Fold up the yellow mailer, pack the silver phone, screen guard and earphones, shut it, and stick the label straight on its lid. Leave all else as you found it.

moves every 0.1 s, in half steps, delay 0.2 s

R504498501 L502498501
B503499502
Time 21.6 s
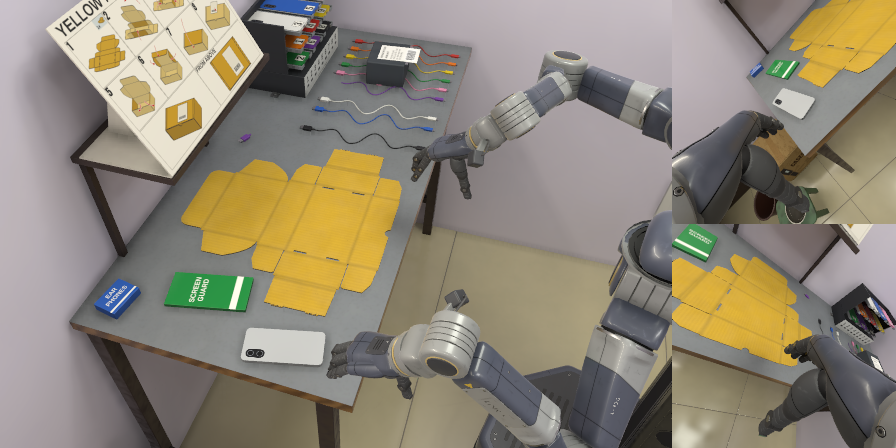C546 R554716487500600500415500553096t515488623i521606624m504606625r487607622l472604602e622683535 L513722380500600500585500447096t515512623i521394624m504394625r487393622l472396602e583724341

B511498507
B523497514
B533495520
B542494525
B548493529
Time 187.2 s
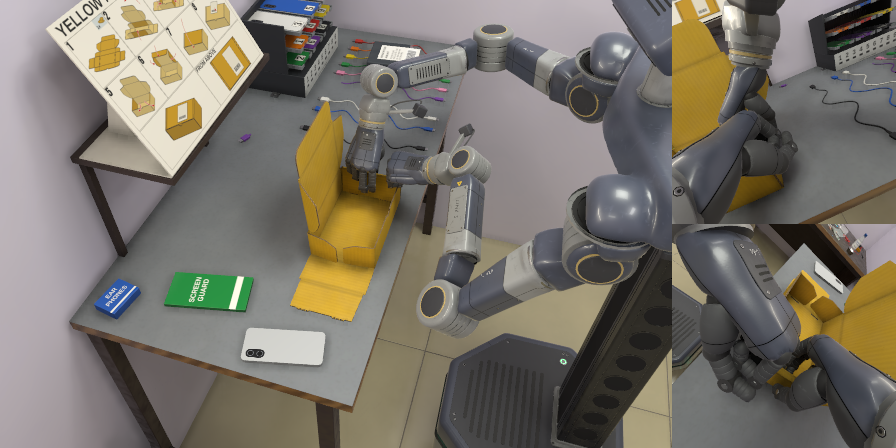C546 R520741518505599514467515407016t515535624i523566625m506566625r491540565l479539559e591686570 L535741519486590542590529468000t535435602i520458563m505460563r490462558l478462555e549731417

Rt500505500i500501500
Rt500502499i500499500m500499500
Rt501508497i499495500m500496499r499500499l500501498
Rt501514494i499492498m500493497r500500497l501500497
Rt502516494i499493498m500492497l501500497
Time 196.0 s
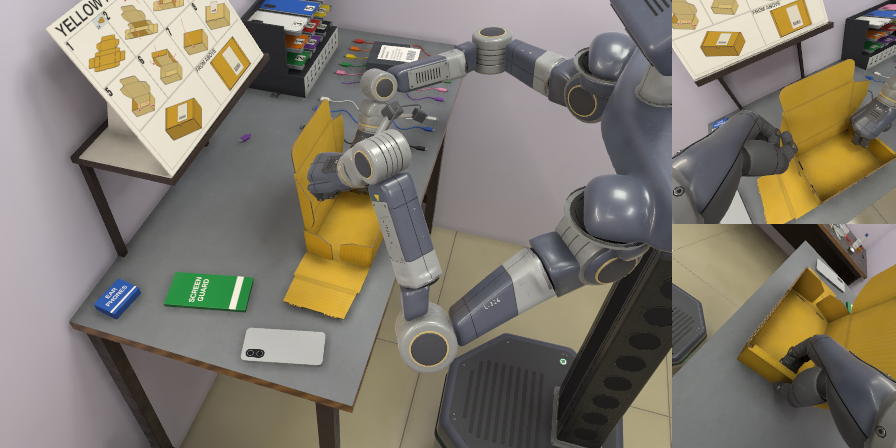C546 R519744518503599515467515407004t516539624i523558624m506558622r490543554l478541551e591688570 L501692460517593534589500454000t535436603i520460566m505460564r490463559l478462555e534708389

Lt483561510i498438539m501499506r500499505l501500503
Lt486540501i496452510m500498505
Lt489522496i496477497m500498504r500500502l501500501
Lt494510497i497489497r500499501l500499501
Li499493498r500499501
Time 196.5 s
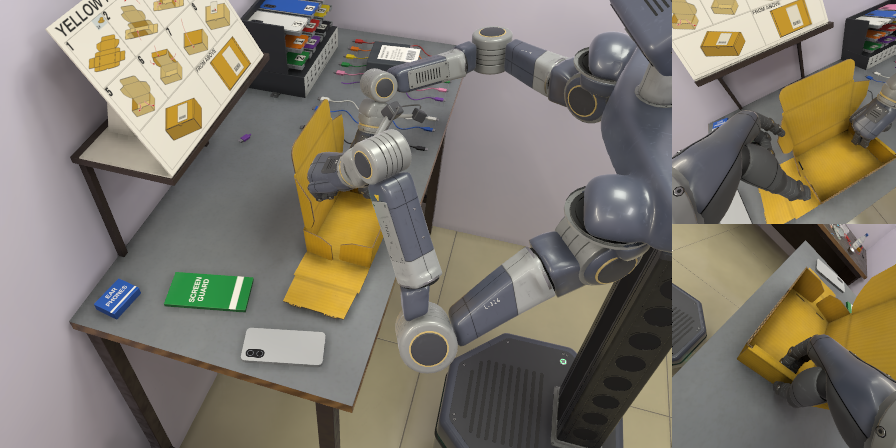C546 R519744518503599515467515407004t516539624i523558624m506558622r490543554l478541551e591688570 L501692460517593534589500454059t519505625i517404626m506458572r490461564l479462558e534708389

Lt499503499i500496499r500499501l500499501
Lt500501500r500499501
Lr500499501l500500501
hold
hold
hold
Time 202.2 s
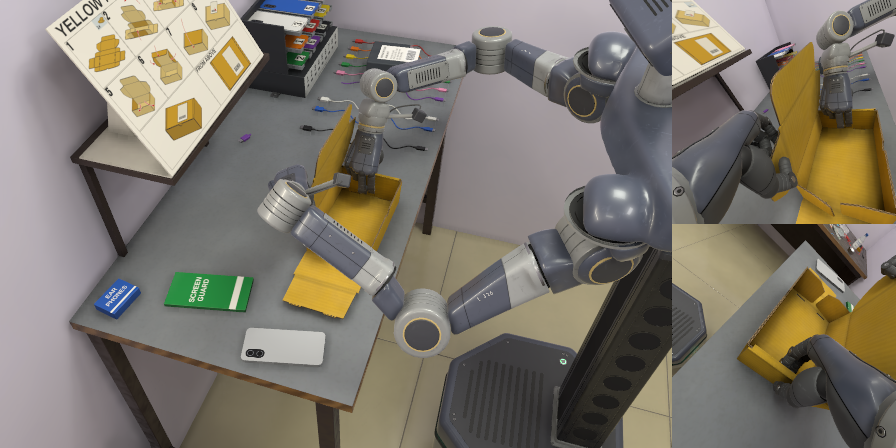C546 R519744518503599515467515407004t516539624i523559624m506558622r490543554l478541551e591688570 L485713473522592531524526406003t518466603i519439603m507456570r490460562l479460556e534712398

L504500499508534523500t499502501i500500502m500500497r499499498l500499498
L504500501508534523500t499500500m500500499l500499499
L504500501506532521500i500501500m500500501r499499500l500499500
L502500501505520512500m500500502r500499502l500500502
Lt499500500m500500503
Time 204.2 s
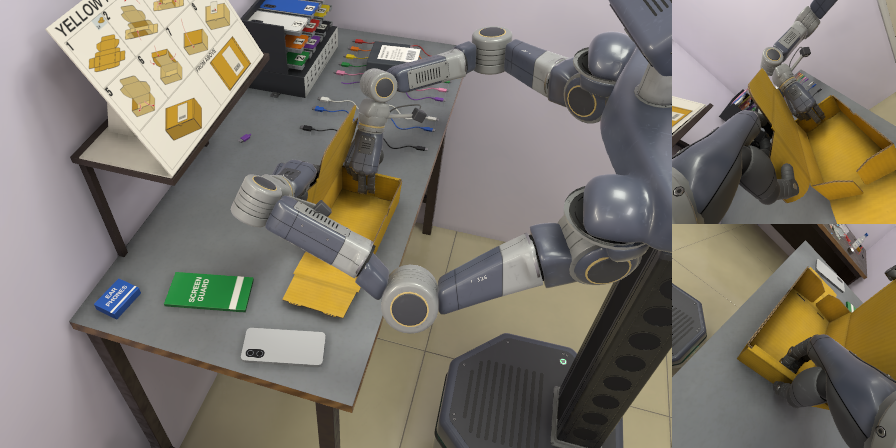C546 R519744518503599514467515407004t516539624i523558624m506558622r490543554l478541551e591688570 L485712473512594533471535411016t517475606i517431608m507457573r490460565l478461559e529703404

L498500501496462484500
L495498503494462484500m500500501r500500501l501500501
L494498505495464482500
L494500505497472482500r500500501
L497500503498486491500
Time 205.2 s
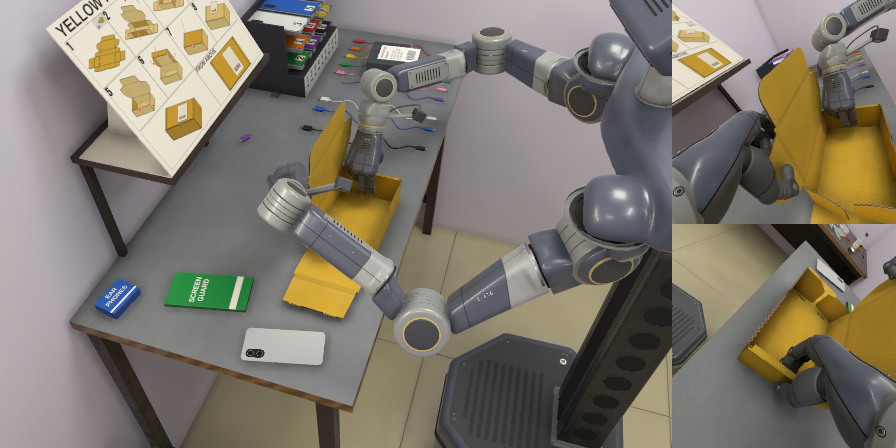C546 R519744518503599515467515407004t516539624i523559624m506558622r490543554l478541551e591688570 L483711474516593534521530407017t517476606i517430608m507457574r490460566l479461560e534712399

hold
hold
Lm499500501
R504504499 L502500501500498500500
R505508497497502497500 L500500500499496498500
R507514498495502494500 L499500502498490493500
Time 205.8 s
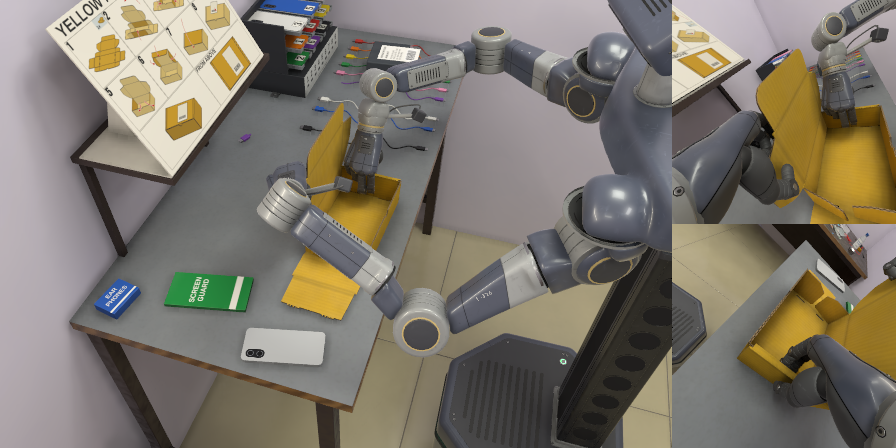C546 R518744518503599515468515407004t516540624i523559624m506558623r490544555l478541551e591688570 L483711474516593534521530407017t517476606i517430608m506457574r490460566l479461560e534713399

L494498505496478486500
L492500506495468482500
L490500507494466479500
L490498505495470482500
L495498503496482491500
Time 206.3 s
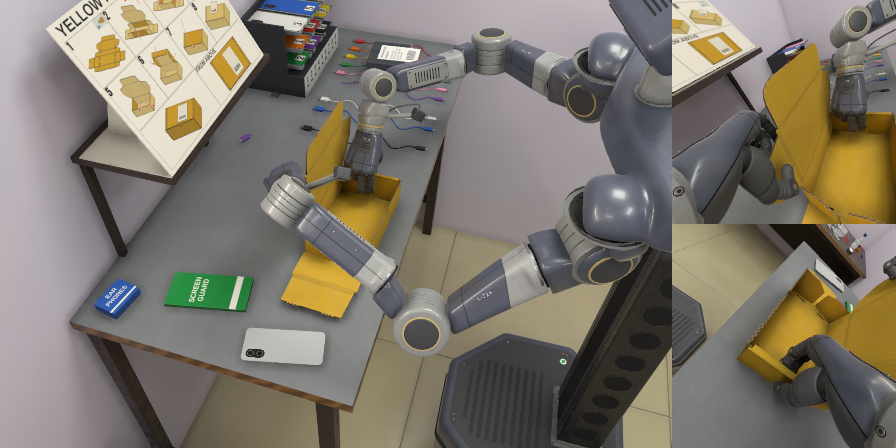C546 R519744518504599514467514407004t516539624i523559624m506558622r490543554l478541551e591688570 L482711475519592534538525411017t517476606i517430608m506457575r490460566l479461560e534713399

hold
L502500499500500500500
hold
L499500502
L497500512
L490502520
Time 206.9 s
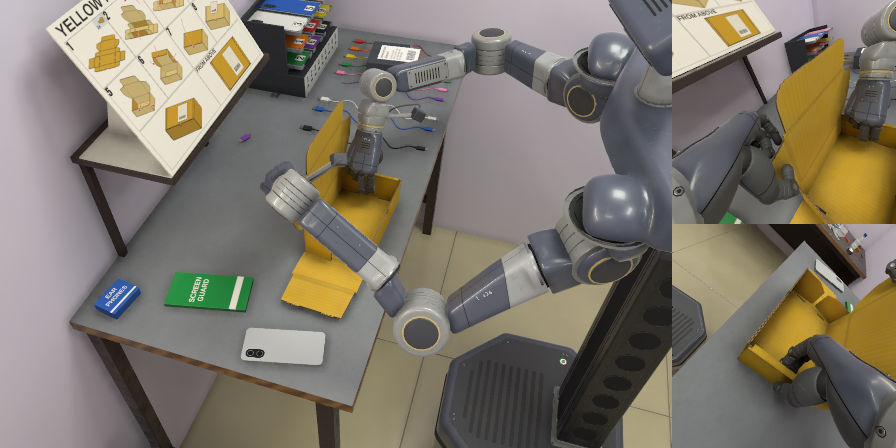C546 R519744518504599514467514407004t516539624i523559624m506558622r490543554l478541551e591688570 L481711475522591534552518417017t517476606i517430608m506457575r490460566l479461560e534713399

L482504520
L477504516
L471504513
L469504512
L469504512t499500500
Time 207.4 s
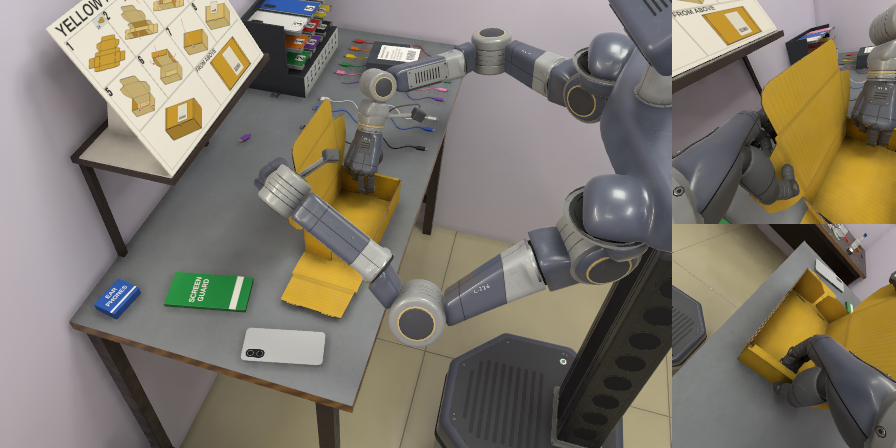C546 R519744518504599514467514407004t516539624i523559624m506558622r490543554l478541551e591688570 L477712480523591534552518417017t517476606i517430608m506457575r490460566l479461560e532710402

L479504508m501500500
L503496497m501500499
L525488484t497499499
L530478477
L522470473
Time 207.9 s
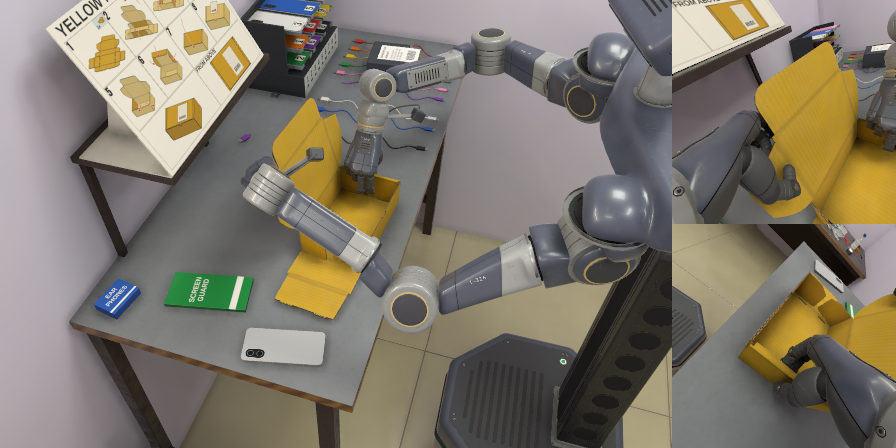C546 R518744517504599513467514407004t516540624i523559624m506558622r490543554l478541551e591688570 L471713482523591534552518417019t518477607i517430608m506456575r490460566l479461560e530706405

L513460468t501500500e494484477
L507458462
R508514500499500498500 L511466449
L517476436
L522486423
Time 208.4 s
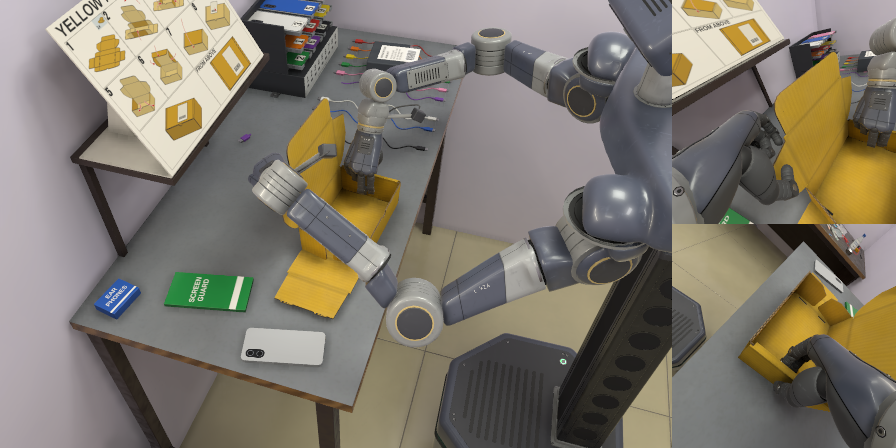C546 R518744517504599513467514407004t516540624i523559624m506558622r490543554l478541551e591689570 L476704473522591534552519417018t517476606i517430608m507456574r490460566l479461560e531706399

L524494426
L514500458
L505500491
hold
hold
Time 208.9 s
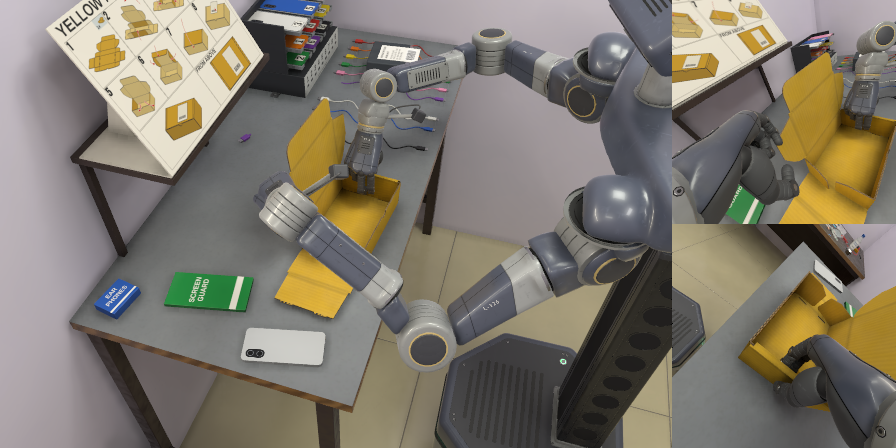C546 R518744517503599513467514407004t516540624i523559624m506558622r490543554l478541551e591689570 L481701456522591535552519417018t517476606i517430608m507456574r490460566l479461560e534709390

hold
R506508500499502498500t503526488m500493497 L503514488498514506500t500502500i500498500
R507502498499506498500t501512496i500496499m500497499r500500501 L504530478497530512500t499505500i499495500
R505498497497508497500t500499500i500501500m500501500r500500501 L505536474497534512500
R503494497497508497500t500498500i500502500m500502500r500499500 L507534475496534513500
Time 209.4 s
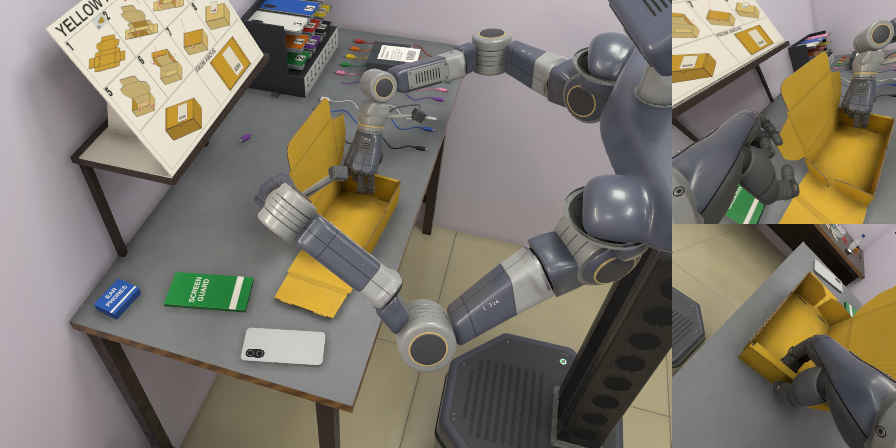C546 R518744517504599513466513407004t516540624i523559624m506558623r490543554l478541551e591689570 L481702455522592533548519414018t517477606i517430608m507456574r490460566l479461560e534709390

R502488499498508499500t500498500i500503500m500503500r500500499 L507534475496536513500
R502482499498508501500t500498499i500504500m500504500 L505534474496536513500
R502468501491506504500t500487500i500510501m500510501r500499503l500499502 L505534474496534513500
R502454501483502508500t500488500i500508501m500509502r500497505l501498505e514500508 L505534474497532512500
R501448496486500506500i501504501m500505502r500498505l500499504e510492507 L505536476497530512500
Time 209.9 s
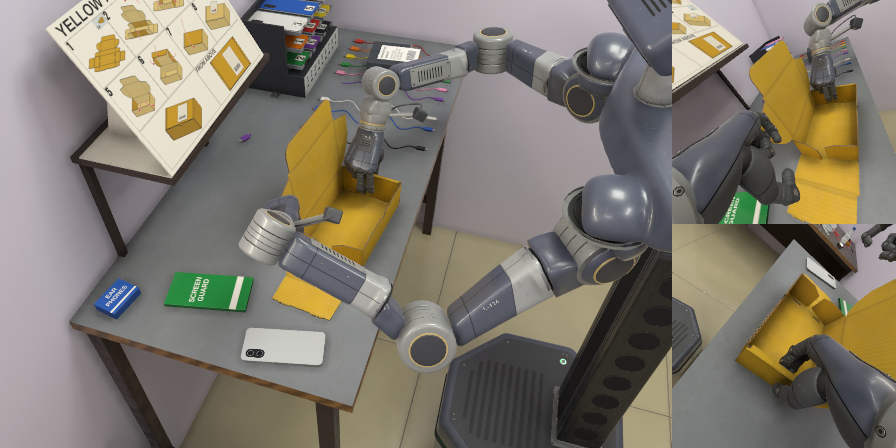C546 R519742517505599511460512409011t516536624i523562624m506561623r490543554l478541551e593688571 L482712448520595522515520403025t516481606i516425608m507456574r490460566l479461560e534709389

R499446489490500505500r500499507e498486501 L504540478499528512500
R495460467r500499506l500500502e483488493 L504542480499524510500
R490476447498500501500e471488485 L503544482499520510500
R486496440m500501500 L501546484499518510500
R487516444r500500502l501500502 L501546484502518509500
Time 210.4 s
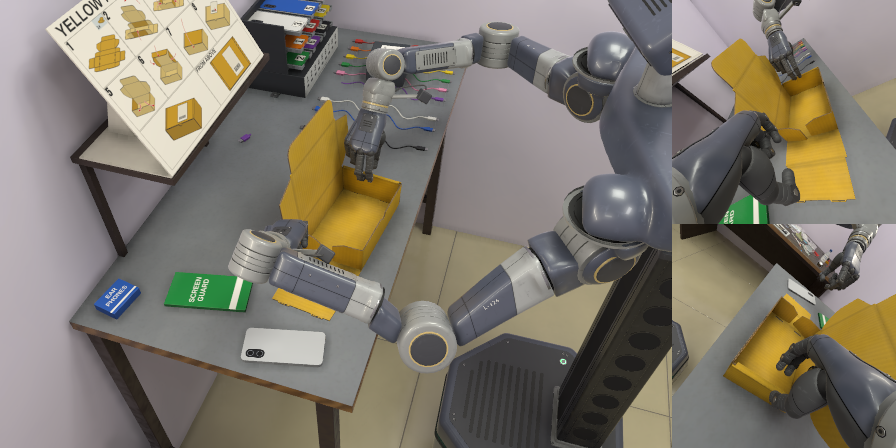C546 R518729513500600500458500409030t515524624i524569625m506569625r491540563l478540555e594686572 L482723442515598516485518403025t516481606i516425608m507456574r490460566l479461560e534709389

R495540461i500501500 L500544485502518509500
R499558481 L500544485500516508500
R500566492l500500502e496532491 L502544486500516508500
R501564496e498530491 L502542486500516506500
R502540499e500520494 L501524490501510504500
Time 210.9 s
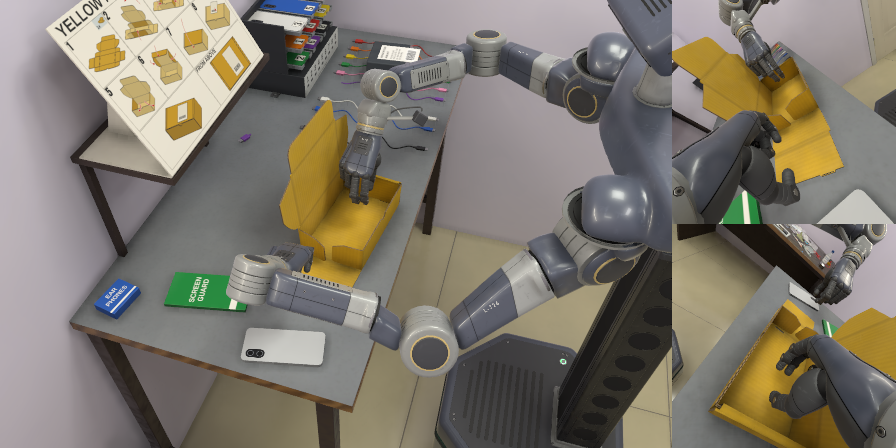C546 R515736501501600500458500409031t515524624i524570625m506570625r491540566l479540558e588689568 L481736437509599514468517407025t516481606i516425608m507456574r490460566l479461560e535711389

L502506499
hold
hold
hold
R502500501
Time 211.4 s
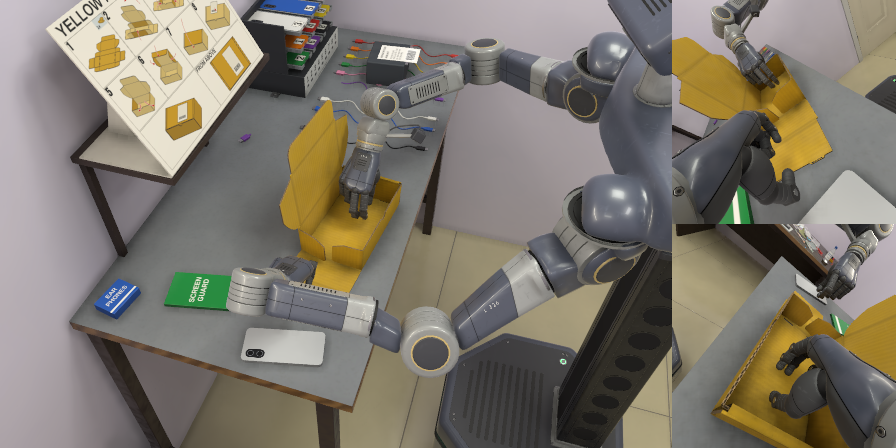C546 R515745500500600500458500409031t515524624i524570625m506570625r491540566l479539560e588693567 L481742435507599514460516410025t516481606i516425608m507456574r490460566l479461560e536712389

R504498501
hold
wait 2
R502504499 L501502502500502500500
R502510499 L501506504
R502514499500502500500 L500510506500502500500
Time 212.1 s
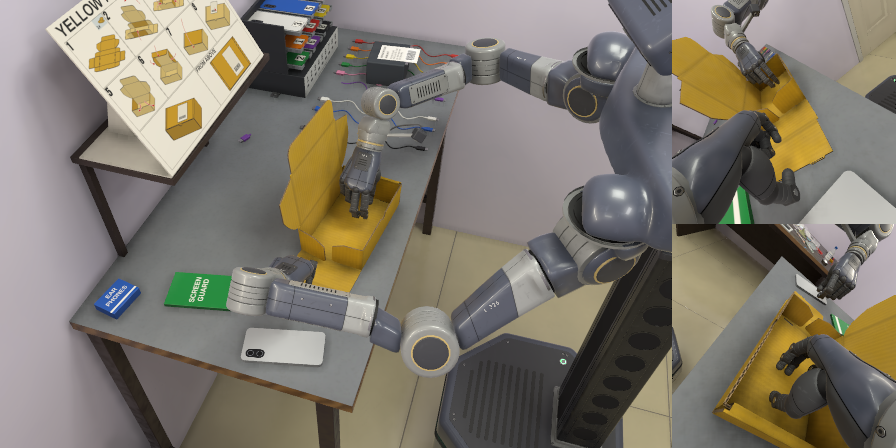C546 R515745500500600500458500409031t515524624i524570625m506570625r491540566l479539560e588693567 L481742435507599514460516410025t516481606i516425608m507456574r490460566l479461560e536712389

R503514497 L500510506
R501514496500502500500 L501510504499502502500
R501514498500502500500 L501510504
R502518499500502500500t499500500 L501510504500502500500
R502522499500502500500t499501500 L498510506
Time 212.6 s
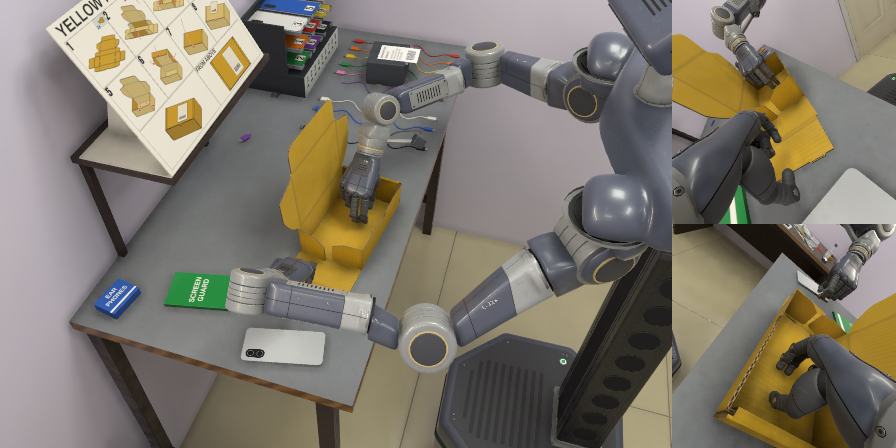C546 R515748500500600500457500410032t516523624i524570625m506570625r491540566l479539560e588695566 L481745437506599514458515411025t516481606i516425608m507456574r490460566l479461560e535711390

R502524499
Rt500504500i500499500m500499500
Rt501508499i500497500m500497500r499501498l500500498
Rt501512498i499496499m500495499r500500497 L500500500
Rm500496499l501500497
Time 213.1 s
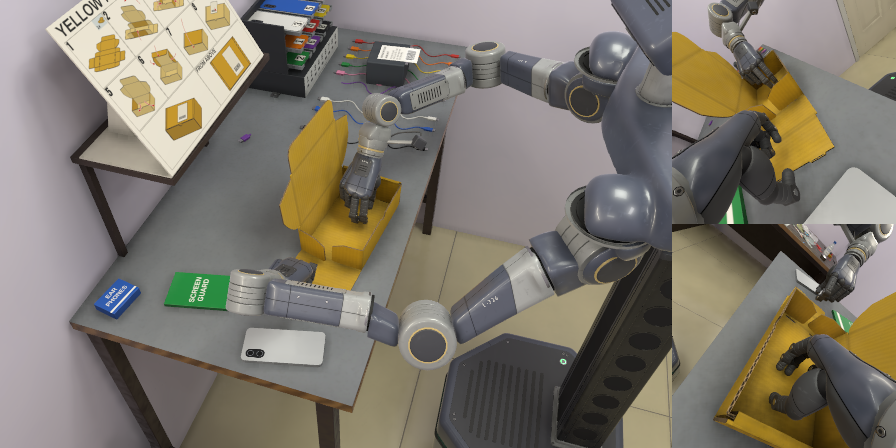C546 R515748499500600500456500410032t515522624i524569625m506570625r491540566l479539560e588695566 L480747438507599514457516411025t516481606i516425608m507456574r490460566l479461560e534711391

Rt501511498r500500497
Rt500508499i500499500m500501500r500500497l501501498
Rt500506499i500501500r500500497l500500498 L498502499
Rt500505500i500501501r500500497l500500498
Rm500501501r500501498l500500498
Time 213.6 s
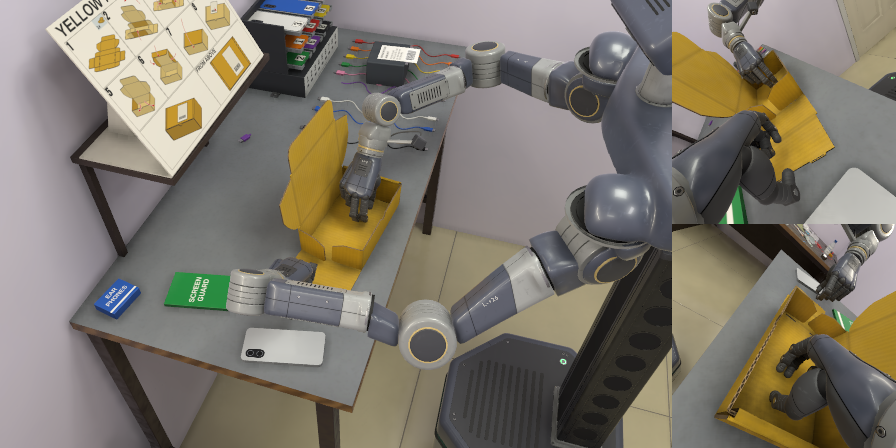C546 R515749500501600501456501410027t516524624i523566624m506566624r490540562l479540556e588695566 L480747438507599514457515411025t516481606i516425608m507456574r490460566l479461560e535711391

Rt500505500
Rt500505500i501503501
Rt500504500m500502500r499501501l500500501 L502506501
Rt500503500r499500502l500500502 L503518505
Ri500504501r500500503 L502526507
Rt499502500l500499502 L502526507
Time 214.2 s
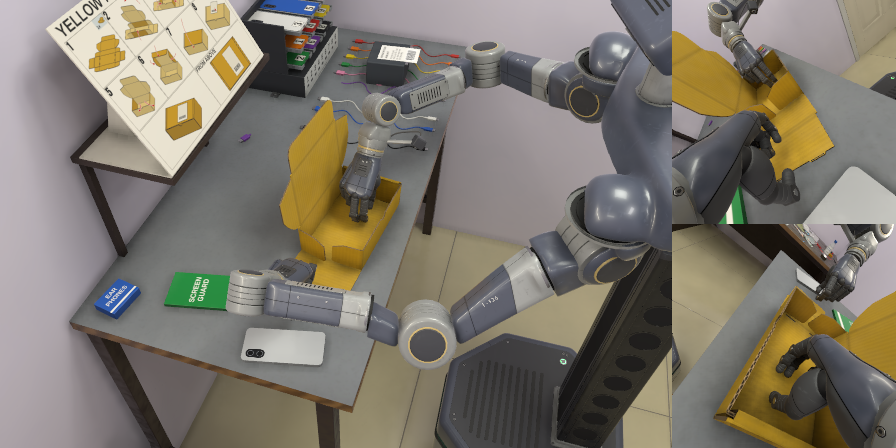C546 R515749500501600501456501410027t516523624i523565625m506566625r490541559l479540554e588695566 L480748438507599514457515411025t516481606i516425608m507456574r490460566l479461560e535711392

Rm500501501r500500502 L505520510
Rr500500502l501500502 L510510517e502506499
Ri501504501 L510496517
Rt500503500 L507484512502502499500
L505472512507502496500
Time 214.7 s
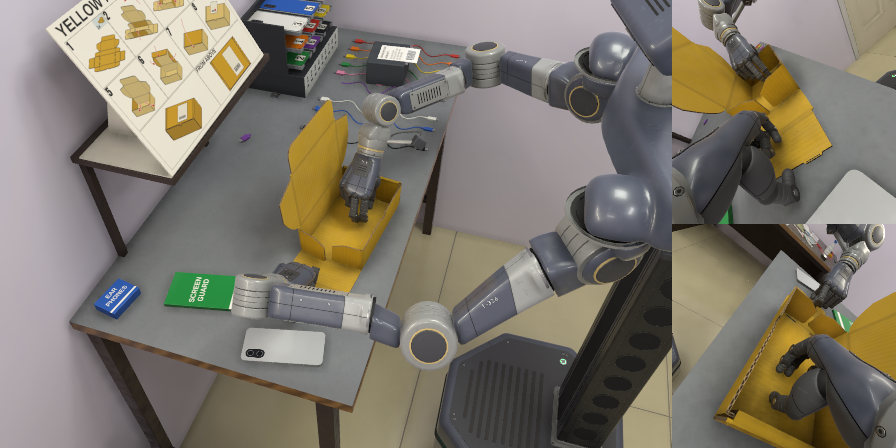C546 R515749500500600501456501410028t515523624i523565624m506568625r490541563l478539557e588695566 L481753440506599514457515411026t516482607i516425608m507456574r490460566l479461560e536713392

L505466512510500495500
Rt499505500l500500499 L506468514512500493500t500496498
Rr500500499 L508470515517502492500
L510474517519502491500t500495498
L510476522522500490500t500495498
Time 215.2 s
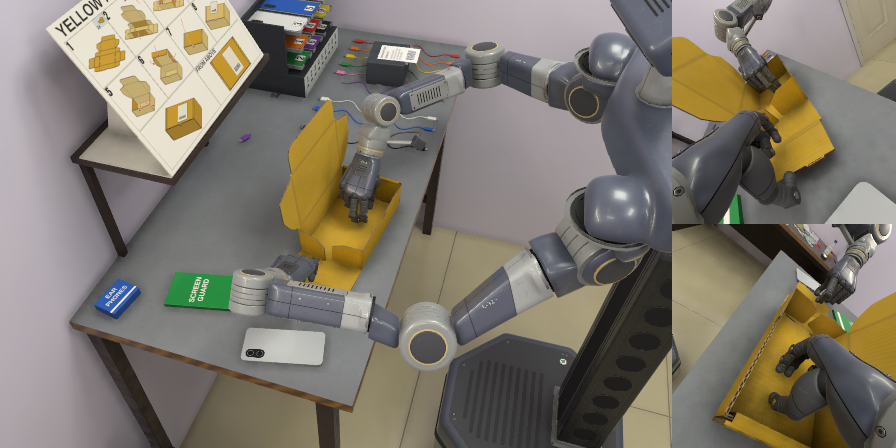C546 R515749499500600501456501410029t516522624i523565625m506567625r490541564l479540558e588695566 L482746441509598520458522412029t516484608i516425608m507456574r490460566l479461560e535712392

Rt500504500 L512478524525500486500t501495498
Rr500500501l500500501 L513482527527502485500t501495498
L513486527527502485500
Rt500503500 L514488525529502486500
L511492520524500488500t501501501
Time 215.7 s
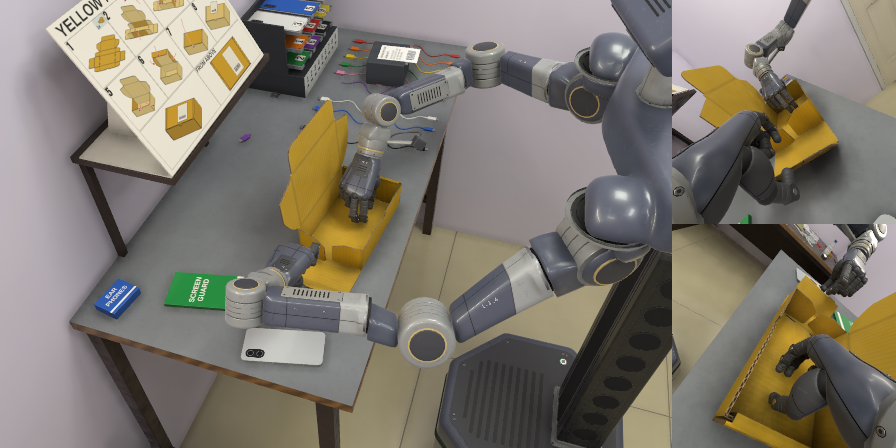C546 R515749499500600501456501410029t515522624i523565625m506567625r490541563l479540557e588695566 L484738445519590540461544419023t516479605i516425608m507456574r490460566l479461560e534711394

Lt501502502
Lt501503502
Rr500500501 Lt500504502
Rl500499501 Lt500504502
Lt500505502
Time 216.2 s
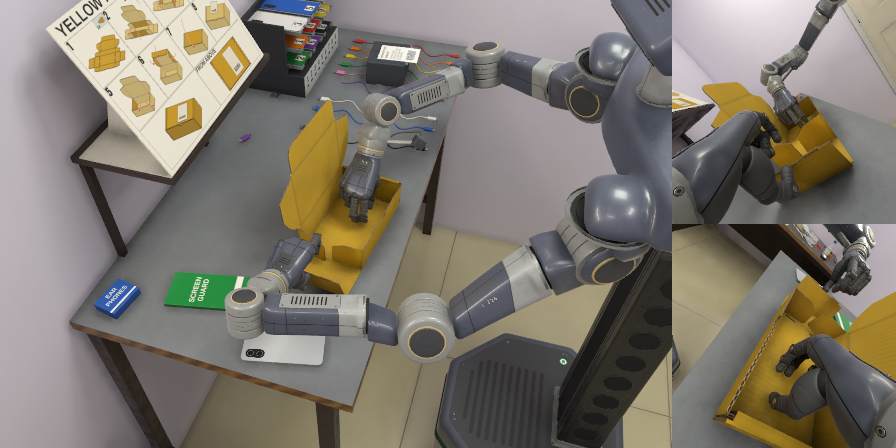C546 R515749500500600501456501410029t516522624i523566625m506568625r490541564l479540558e588695566 L486735449525581553465558427022t516478605i516425608m507456574r490460566l479461560e535713396

hold
Lt501505502
hold
hold
Lt501504501
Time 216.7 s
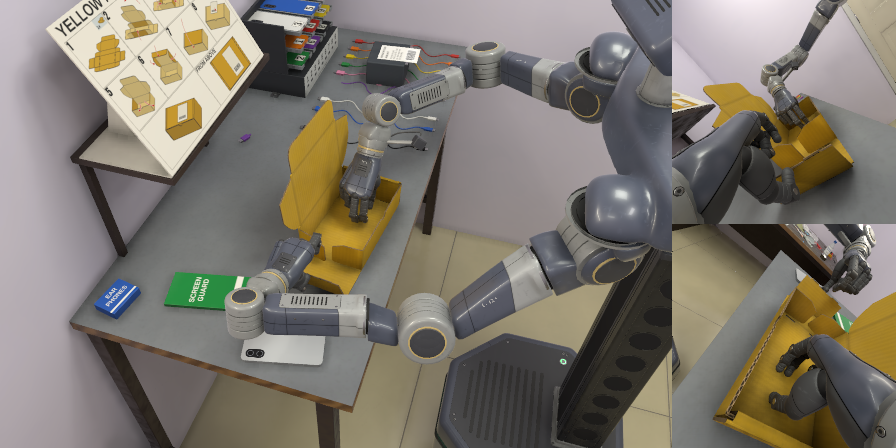C546 R515749500500600501456501410029t516522624i523566625m506568625r490541565l478539559e588695566 L486735449525581553465558427025t516480606i516425608m507456574r490460566l479461560e535713396

L501512502498502499500
L496518491491500502500
L492524479484500506500
L489530474481500507500
L489534474481500509500
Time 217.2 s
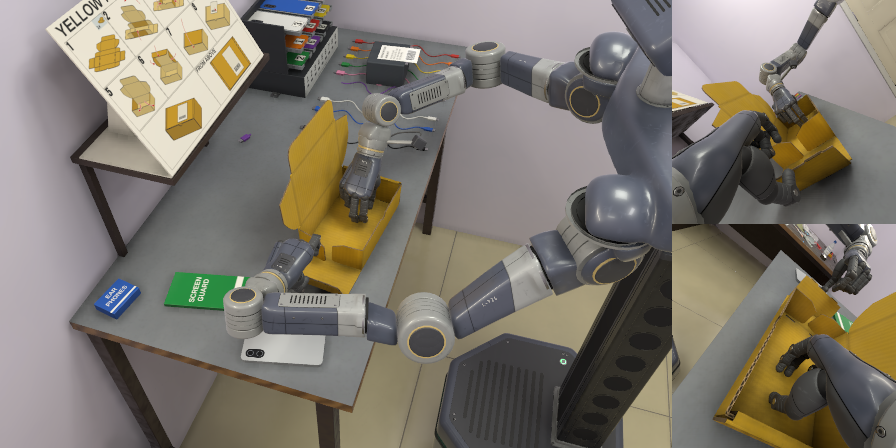C546 R515749500500600501456501410029t516522624i523566625m506568625r490541565l478539559e588695566 L485735448523583550464555425026t516482607i516425608m507456574r490460566l479461560e534712395

L490536476481500509500t501500500
L491538481481500509500t500498500
L496542486481500509500t499497499
L498540493483500508500
L499524498490500505500
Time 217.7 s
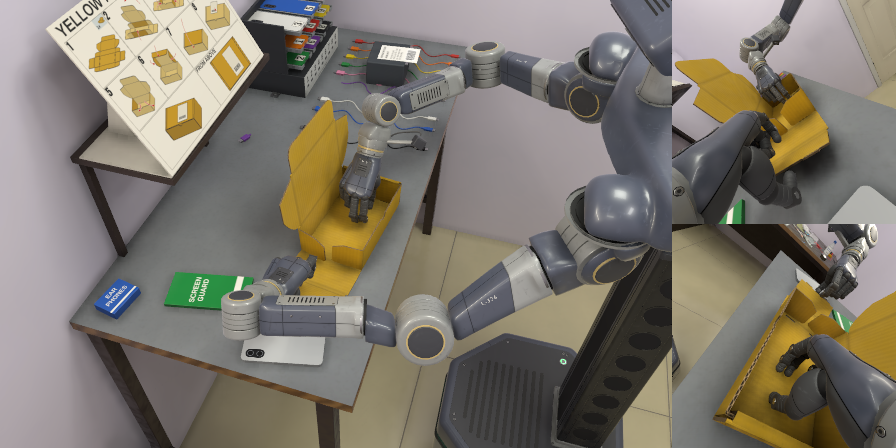C546 R515749500500600501456501410029t516522624i523566625m506568625r490541565l478539559e588695566 L482745440516593534460538416028t517484607i516425608m507456574r490460566l479461560e534710393

hold
hold
L503500503
L510500522
L518498539502500499500e508516502
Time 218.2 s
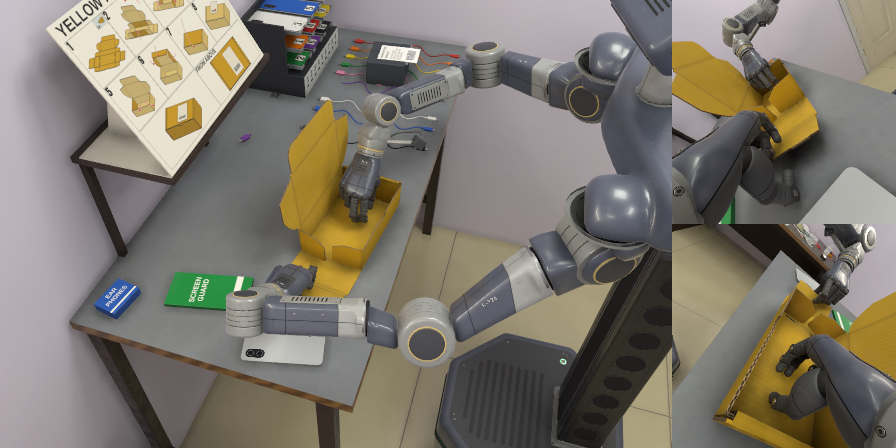C546 R515749500500600501456501410029t516522624i523566625m506568625r490541565l478539559e588695566 L481751439512596526459529414026t516482606i516425608m507456574r490460566l479461560e534712393

L518486539510500495500
L513472527517500490500
L509462519522500490500
L508458515522500490500
L508456515519500491500
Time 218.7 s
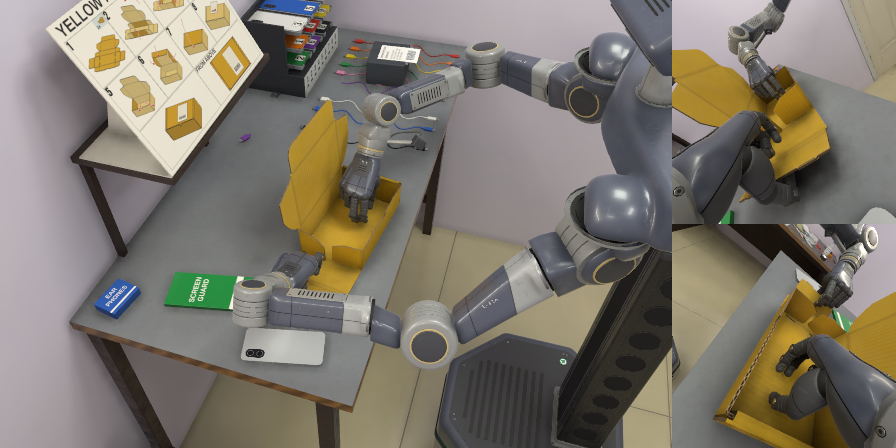C546 R515749500500600500456501410029t516522624i523566625m506568625r490541565l478539559e588695566 L485747447516593533460537416026t516482606i516425608m507456574r490460566l479461560e536714394

L508456517517500492500
L510456517512500493500
L510456522507500496500t501499500
L513460527505500497500
L516466532
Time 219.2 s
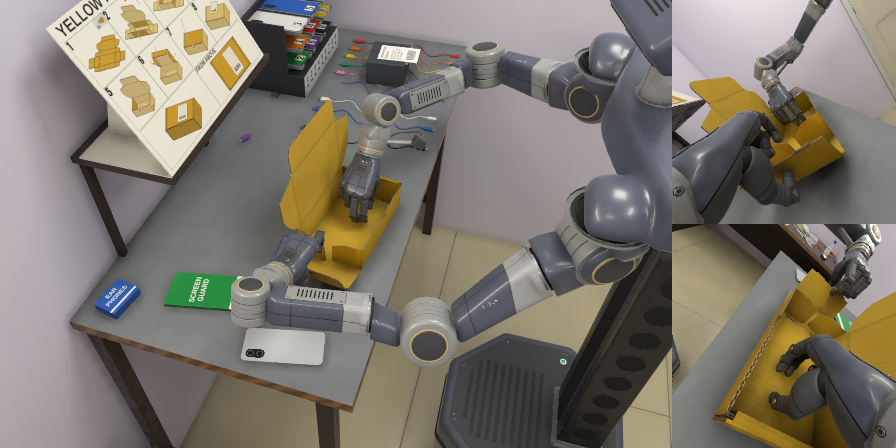C546 R515749500500600500456501410029t516522624i523566625m506568625r490541565l478539559e588695566 L487735452523585548464553424026t516482607i516425608m507456574r490460566l479461560e536715395

L517470536502500499500
L517474540
L519478541t499499499
L521480542
L521484544t499499499e504506509
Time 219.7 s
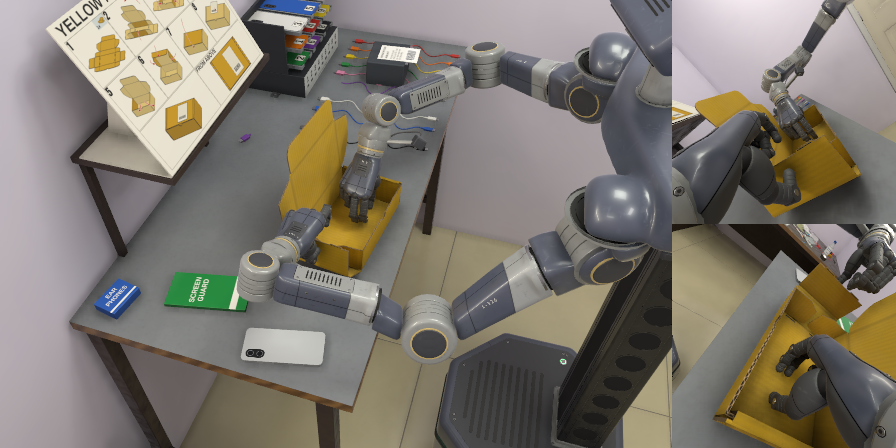C546 R515749500500600501456501410029t516522624i523566625m506568625r490541565l478539559e588695566 L492725461524583550464556425026t517482607i516425608m507456574r490460566l479461560e537717398

L521490544502500499500
L521496544t500499500
L520500545502500499500
L519504543504500499500
L516506532504500499500
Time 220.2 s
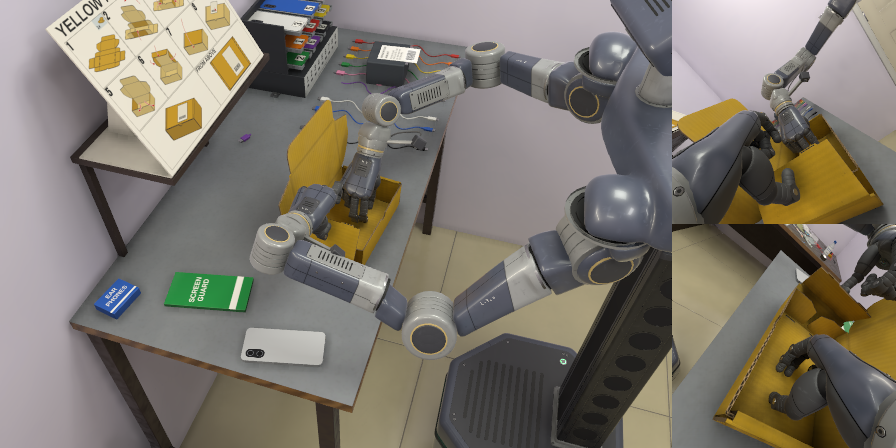C546 R515749500500600501456501410029t516522624i523566625m506568625r490541565l478539559e588695566 L497721473525582551464557426025t516481606i516425608m507456574r490460566l479461560e538719402

L499500496
L481494459498500499500t500501501
L469498435496500501500
Rt499503500r500500499l501501499 L465508427495500503500
L464514425493500502500
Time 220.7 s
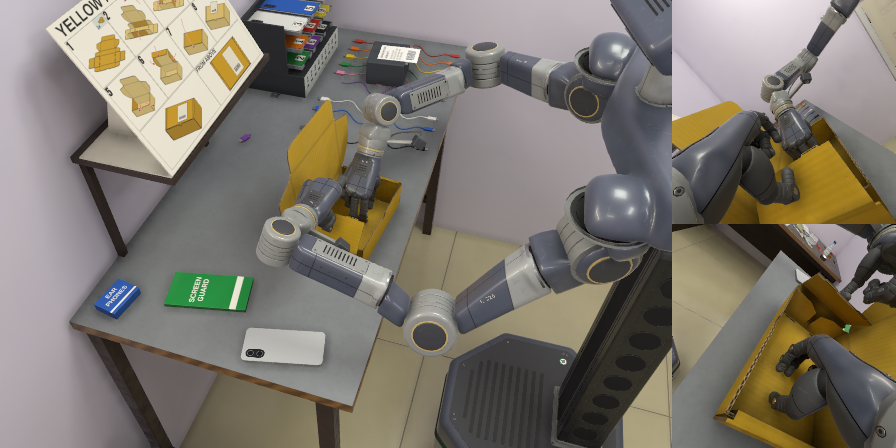C546 R515749500500600500456500410029t516523624i523566625m506568625r490541565l478539559e588695566 L499721475525582552465558426024t516480606i516425608m507456574r490460566l479461560e539720403

L464520423493500504500t500501500e484470468
L461522420493500504500e484466468
L460522415493500502500e481460474
L460526415493500502500
L459528417493500504500
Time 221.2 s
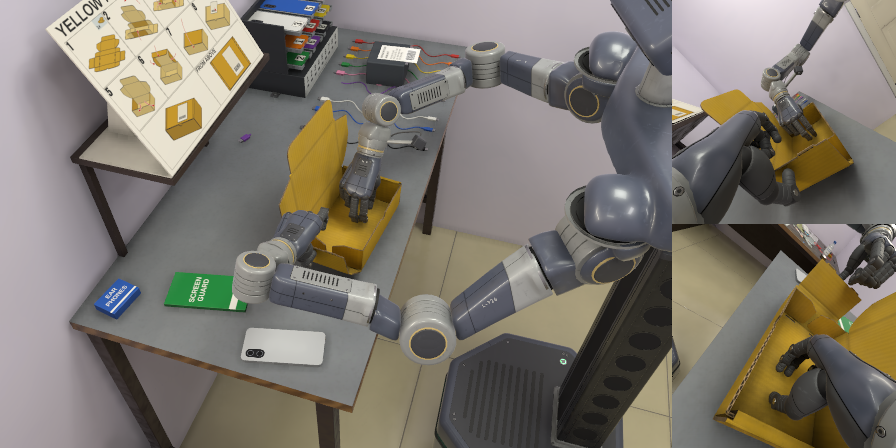C546 R515749500500600500456500410029t516523624i523566625m506568625r490541564l479540558e588695566 L488725454522585548463553423026t516482607i516425608m507456574r490460566l479461560e535713395

L466530432
L473532444495500503500
L483526460
L494512479
hold
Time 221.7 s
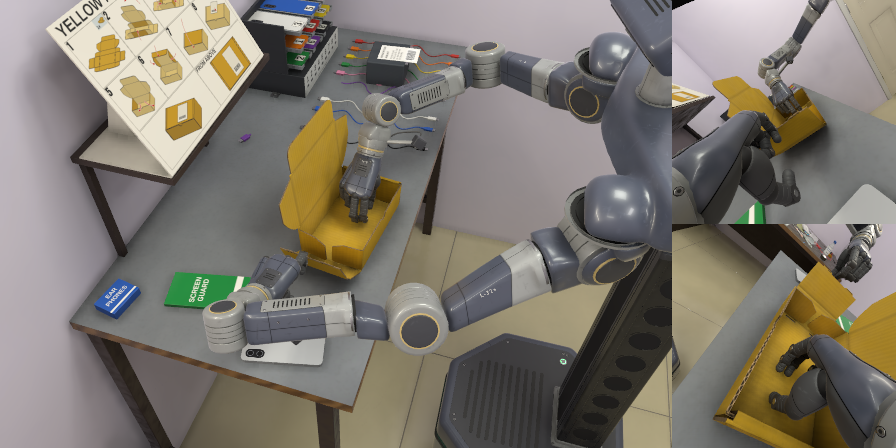C546 R515749500500600500456501410029t516522624i523566625m506568625r490541564l479540558e588695566 L478733433521588544462548421026t516482607i516425608m507456574r490460566l479461560e529699393

hold
hold
Lt500500501i500499502m500500501
Lt501504508i500492510m499499512
Lt501514516i501481516m498487534
Lt499524515i505474513m499457547
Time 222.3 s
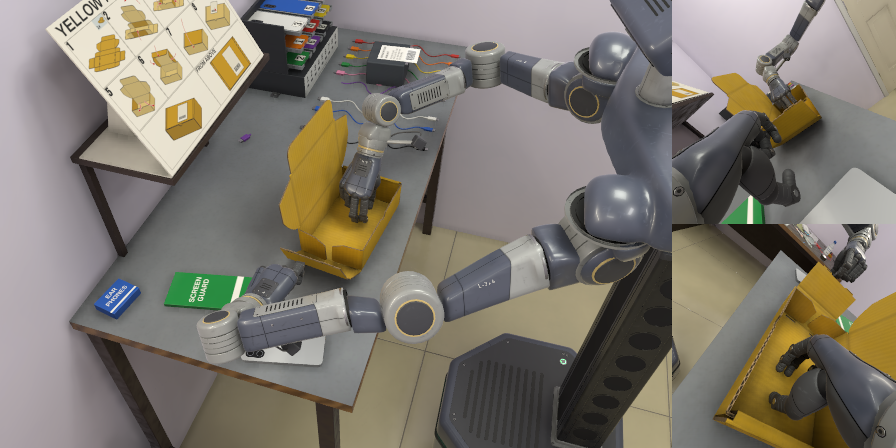C546 R515749500500600500456501410029t516522624i523566625m506568625r490541564l479540558e588695566 L477735430520588543462547420027t516482607i516424609m507456575r490460566l479461560e527695394

Lt498524508i507479506m501443537
Lt501516502m502451517
Lt500507500i504497500
Lt499503499m500490499
Li501500500
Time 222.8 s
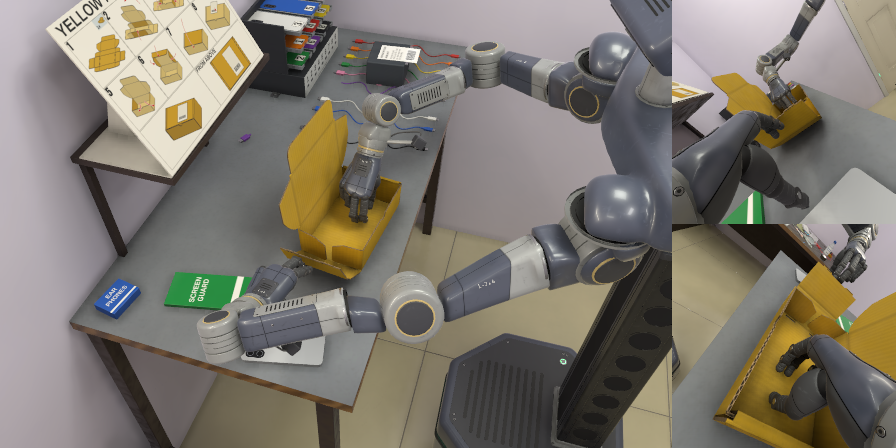C546 R515749500500600500456501410029t516523624i523566625m506568625r490541564l479540558e588695566 L477735430520588543462547420096t516510624i523394624m506399626r490460566l479461560e527695394

L505504506t499489501i500508501m500509500
L510512515t500483501i500512501m500513500
L514516523502500499500t500484501i500511500m500512500
L516516525t500488500m500512500
L516510525502502499500t500493500i500507499m500512500
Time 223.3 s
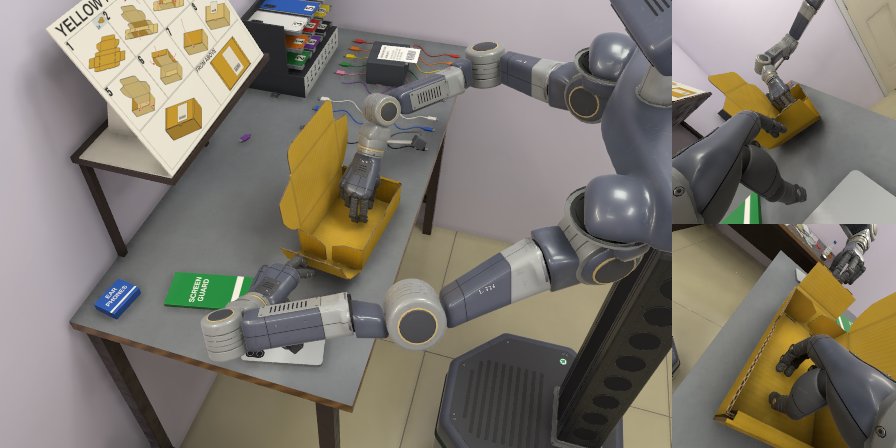C546 R515749500500600500456501410029t516522624i523566625m506568625r490541564l479540558e588695566 L479737432520588543462547421079t515499624i524405627m506404625r490460566l479461560e529698393

L516504525502502499500t500493500i500511500m500512500
L515496527t500494500i500512500m500505500
L514488529i500505500m500504500
L514484529t499500500i500500499m500501500
L514484529t500494500i500502500m500505500r500500499l500500499
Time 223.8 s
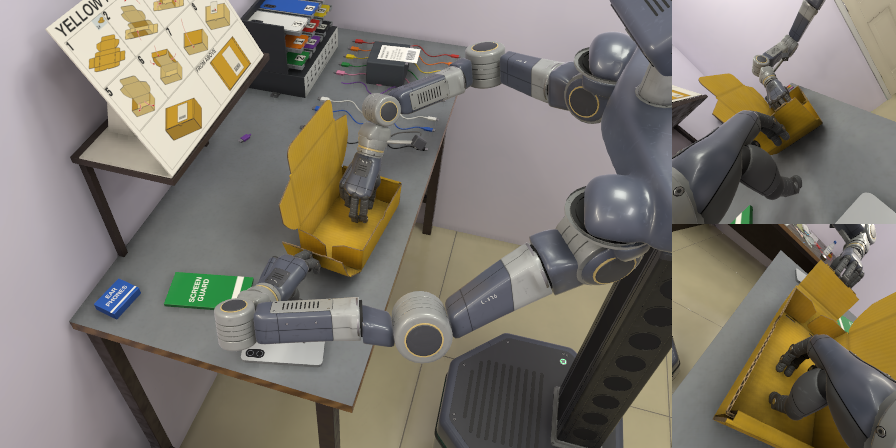C546 R515749500500600500456501410029t516522624i523566625m506568625r490541564l479540558e588695566 L483737440522587544462549422053t515487624i524419625m506419625r490460566l479461560e532707393

L514482529t501487499i499507500m500507499r500500497l500500497e509514498
L514482529t501483497i499509499m500509498l501500497
L514484529t500504500i500499500m500497500r500500501l500500501
L514484529i501496500m500493501l500500502
L514486529m500490502
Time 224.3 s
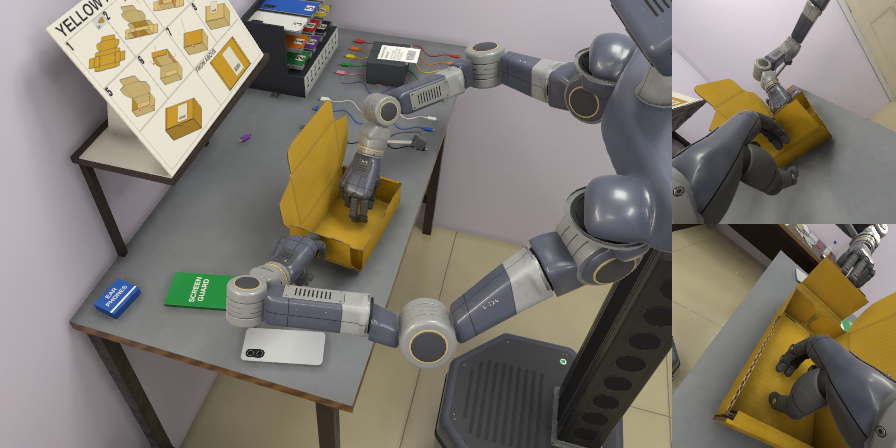C546 R515749500500600500456501410029t516522624i523566625m506568625r490541564l479540558e588695566 L487733448522587544462549422031t516473623i523426625m506429624r490460563l479461557e535712393

L514488531502500499500r500500501
L516494532m500496501
L516500532505500497500
L516502532505500497500
L515502534504500499500
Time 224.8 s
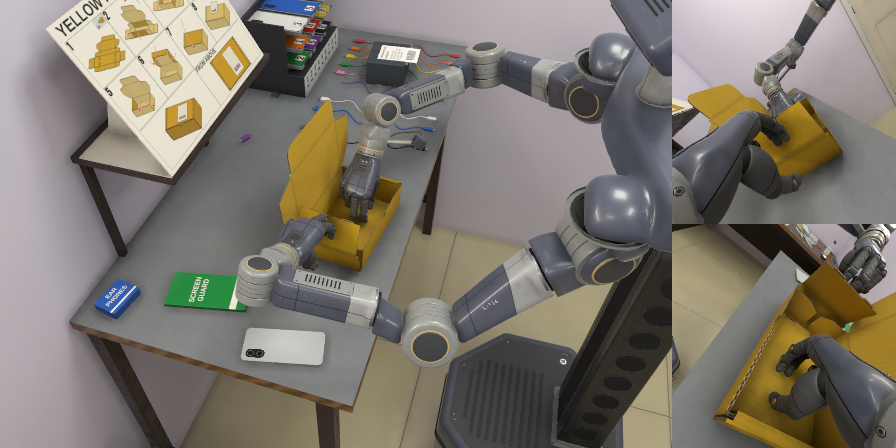C546 R515749500500600500456501410029t516523624i523566625m506568625r490541564l479540558e588695566 L491730456522586545462550422050t515485624i524421625m506419626r490460566l479461559e537716396

L516504532504500499500m501499500
L514508529m501500500
L514512529501500498500
L513514529m500499500
L512514524493500502500
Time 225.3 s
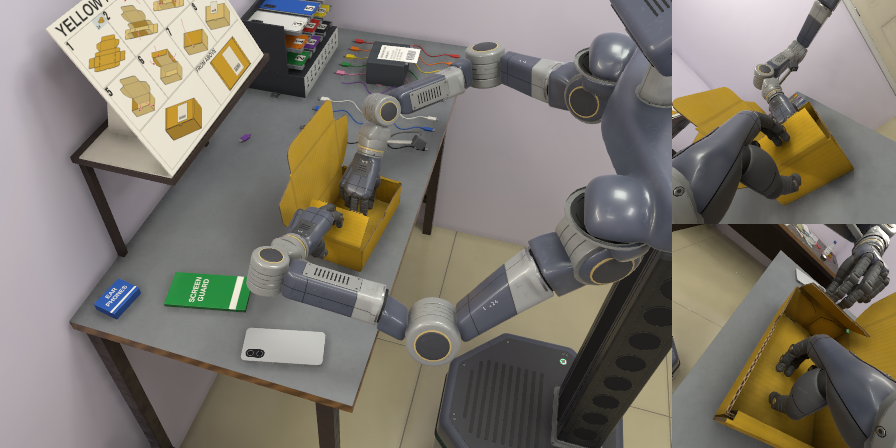C546 R515749500500600500456501410029t516522624i523566625m506568625r490541564l479540558e588695566 L495731465523584548463554424049t515485624i524421625m507421625r490460566l479461559e539720399

L510512517481500509500
L507510512473500513500e493490496
L505510512471500514500e489484495
L504512509471500514500m500500501
L504512507471500514500
